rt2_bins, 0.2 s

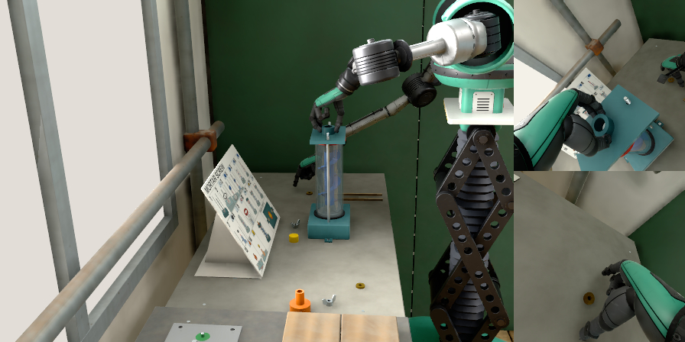R 523 -261 31, 0 0 -100, 97 -25 0, 72, tips 15 -12 123, 15 106 124, 6 43 74, -10 40 66, -21 39 59. L 408 38 336, 1 -1 -100, -99 17 -1, 32, tips 15 -22 124, 24 -69 125, 6 -69 125, -10 -43 56, -22 -41 51. Base. Camera 165 1783 795, 25 -91 -32, -97 -25 -5

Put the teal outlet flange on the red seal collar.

0 128 128 128 128 128 128 64 128 128 128 128 128 128 128 128 128 128 128 128 128 128 128 128 128 128 128 128 128 166 128 134 129 128 124 128 128 124 128 128 128 128 128 128 128 128 128 128
